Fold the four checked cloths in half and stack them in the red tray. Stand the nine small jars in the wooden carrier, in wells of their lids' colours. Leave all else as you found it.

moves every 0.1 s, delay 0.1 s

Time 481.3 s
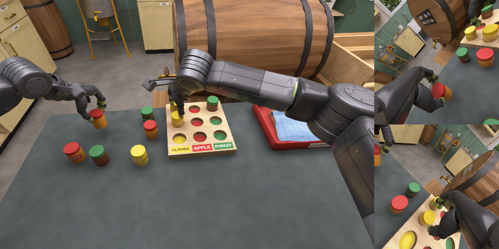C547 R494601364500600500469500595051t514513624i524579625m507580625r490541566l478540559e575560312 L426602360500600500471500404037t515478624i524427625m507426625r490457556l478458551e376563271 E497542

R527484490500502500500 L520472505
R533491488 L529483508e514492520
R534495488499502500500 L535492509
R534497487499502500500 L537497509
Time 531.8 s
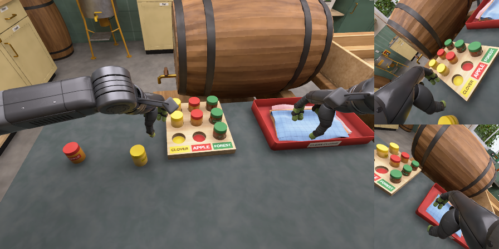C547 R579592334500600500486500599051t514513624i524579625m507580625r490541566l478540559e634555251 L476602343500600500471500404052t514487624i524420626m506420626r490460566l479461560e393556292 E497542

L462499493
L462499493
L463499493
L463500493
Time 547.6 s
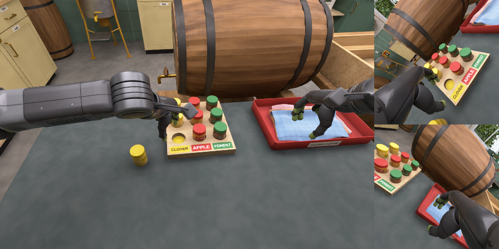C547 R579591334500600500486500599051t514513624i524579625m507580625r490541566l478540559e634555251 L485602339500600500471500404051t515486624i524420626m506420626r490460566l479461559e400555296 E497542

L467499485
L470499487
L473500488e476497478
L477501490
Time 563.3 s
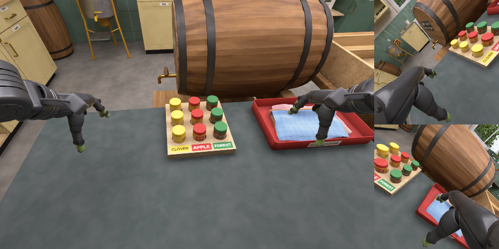C547 R579591334500600500486500599096t515488623i523604625m507607625r490541566l478540559e635555252 L439591329500600500484500401096t515512623i524394624m507394625r490459566l478461559e369552262 E497542

hold
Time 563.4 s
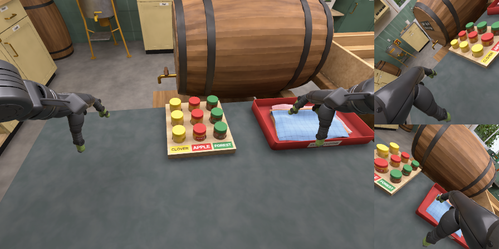C547 R579591334500600500486500599096t515488623i523604625m507607625r490541566l478540559e635555252 L439591329500600500484500401096t515512623i524394624m507394625r490459566l478461559e369552262 E497542

hold
hold
hold
hold
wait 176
done
